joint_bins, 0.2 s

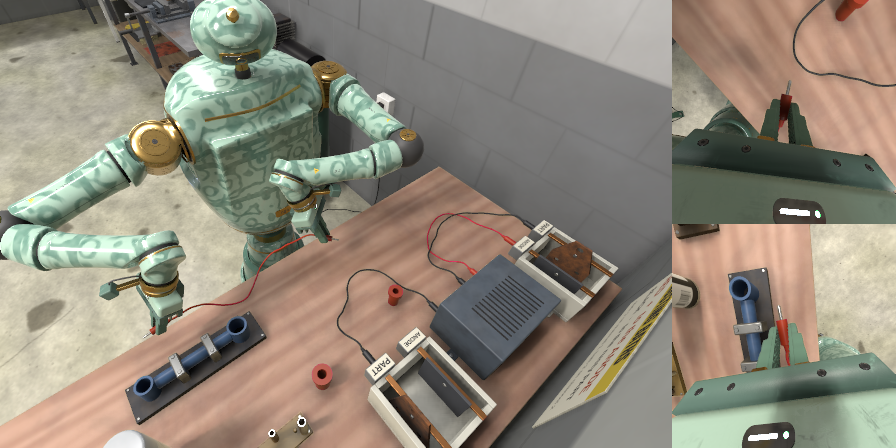R joints 53 84 -57 138 113 -130 3, 304 -418 122, 3 -37 -93, -100 -9 0, 13. L joints 88 5 -95 120 126 -139 27, 322 18 119, 29 24 -93, 64 -77 0, 13. Torso joints 399. Base. Camera 801 -320 842, -51 41 -76, 62 79 0

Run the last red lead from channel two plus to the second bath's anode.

130 124 128 129 131 124 131 0 128 130 128 130 127 127 127 0 128 128 128 128
